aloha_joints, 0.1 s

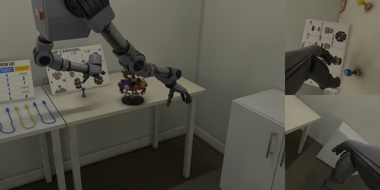R joints 33 -16 36 152 35 -158, 604 17 890, 0 0 -100, 100 0 0, 96, tips 15 -12 123, 26 105 124, 5 106 125, -16 106 122, -40 102 103. L joints -18 18 88 -35 -81 63, 241 525 922, -45 33 -83, -49 -87 -7, 49, tips 15 -16 124, 23 -80 125, 5 -81 125, -11 -40 66, -27 -37 59. Torso joints 668. Base. Camera -311 -1206 1608, 45 80 -41, 87 -49 1
[-0.311, 0.305, 1.541, -0.606, -1.415, 1.106, 0.51, 0.015, -0.016, 0.124, 0.023, -0.080, 0.125, 0.005, -0.081, 0.125, -0.011, -0.040, 0.066, -0.027, -0.037, 0.059, 0.578, -0.276, 0.630, 2.654, 0.617, -2.752, 1.00, 0.015, -0.012, 0.123, 0.026, 0.105, 0.124, 0.005, 0.106, 0.125, -0.016, 0.106, 0.122, -0.040, 0.102, 0.103, 0.668, 0.000, 0.000, 0.000]

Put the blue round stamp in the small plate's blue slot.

[-0.417, 0.387, 1.648, -0.460, -1.325, 1.213, 0.41, 0.015, -0.018, 0.124, 0.023, -0.075, 0.125, 0.005, -0.075, 0.125, -0.011, -0.040, 0.066, -0.027, -0.037, 0.059, 0.578, -0.276, 0.630, 2.653, 0.617, -2.752, 1.00, 0.015, -0.012, 0.123, 0.026, 0.105, 0.124, 0.005, 0.106, 0.125, -0.016, 0.106, 0.122, -0.040, 0.102, 0.103, 0.668, 0.000, 0.000, 0.000]
